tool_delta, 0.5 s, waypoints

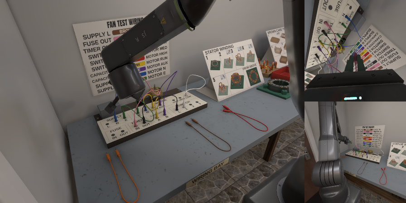R -121 268 595, -20 45 87, -80 -59 12, 10. Base. Camera 1335, -4 49 87, 100 9 0

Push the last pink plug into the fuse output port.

R563496535568483492490 B500500500
